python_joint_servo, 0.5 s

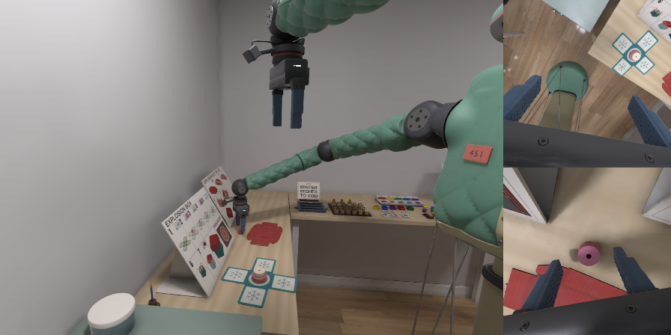R joints 17 75 -36 84 77 -70 -8, 626 -769 892, 0 1 -100, 19 -98 -1, 64. L joints 107 20 -83 106 -72 97 -92, 633 -110 1444, 0 0 -100, 0 -100 0, 110. Torso joints 881. Base. Camera 824 419 1457, -21 -96 -20, -98 21 0
right.servo_j([0.294, 1.302, -0.624, 1.471, 1.335, -1.228, -0.131])
right.gripper.move(0.064)
left.servo_j([1.860, 0.344, -1.455, 1.846, -1.254, 1.694, -1.604])
left.gripper.move(0.110)
torso.move(0.881)
base.move(0.000, 0.000, 0.000)

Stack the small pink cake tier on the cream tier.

right.servo_j([0.293, 1.301, -0.625, 1.468, 1.328, -1.223, -0.131])
